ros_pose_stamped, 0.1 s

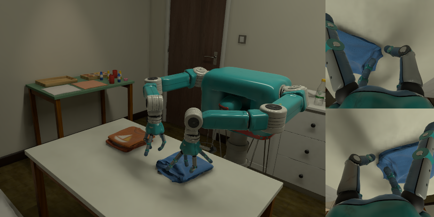R 550 -127 91, 0 4 -100, -38 92 4, 30, tips 0 -21 123, 95 0 110, 0 22 123, -95 0 110. L 562 86 90, -3 -4 -100, 46 89 -5, 30, tips 0 22 123, 96 0 109, 0 -22 123, -92 0 112. Base. Camera 1293 643 655, -67 -66 -33, -71 71 3
right_pose: {position: {x: 0.5502, y: -0.1267, z: 0.0906}, orientation: {x: -0.196, y: 0.980, z: 0.019, w: 0.004}}
right_gripper: {position: 0.0297}
right_thumb: {thumb_x: 0.0000, thumb_y: -0.0214, thumb_z: 0.1232}
right_index: {index_x: 0.0946, index_y: 0.0000, index_z: 0.1100}
right_middle: {middle_x: 0.0000, middle_y: 0.0217, middle_z: 0.1230}
right_ring: {ring_x: -0.0946, ring_y: 0.0000, ring_z: 0.1100}
left_pose: {position: {x: 0.5625, y: 0.0865, z: 0.0905}, orientation: {x: -0.234, y: -0.972, z: 0.023, w: 0.008}}
left_gripper: {position: 0.0296}
left_thumb: {thumb_x: 0.0000, thumb_y: 0.0215, thumb_z: 0.1228}
left_index: {index_x: 0.0957, index_y: 0.0000, index_z: 0.1090}
left_middle: {middle_x: 0.0000, middle_y: -0.0215, middle_z: 0.1233}
left_ring: {ring_x: -0.0919, ring_y: 0.0000, ring_z: 0.1123}
base: {forward: 0.0000, left: 0.0000, turn_left: 0.000}

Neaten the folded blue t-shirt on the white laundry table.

right_pose: {position: {x: 0.5505, y: -0.1246, z: 0.0885}, orientation: {x: -0.198, y: 0.980, z: 0.022, w: 0.004}}
right_gripper: {position: 0.0448}
right_thumb: {thumb_x: 0.0000, thumb_y: -0.0294, thumb_z: 0.1232}
right_index: {index_x: 0.0969, index_y: 0.0000, index_z: 0.1078}
right_middle: {middle_x: 0.0000, middle_y: 0.0294, middle_z: 0.1230}
right_ring: {ring_x: -0.0969, ring_y: 0.0000, ring_z: 0.1078}
left_pose: {position: {x: 0.5624, y: 0.0847, z: 0.0884}, orientation: {x: -0.236, y: -0.971, z: 0.023, w: 0.009}}
left_gripper: {position: 0.0447}
left_thumb: {thumb_x: 0.0000, thumb_y: 0.0294, thumb_z: 0.1228}
left_index: {index_x: 0.0963, index_y: 0.0000, index_z: 0.1090}
left_middle: {middle_x: 0.0000, middle_y: -0.0295, middle_z: 0.1233}
left_ring: {ring_x: -0.0954, ring_y: 0.0000, ring_z: 0.1090}
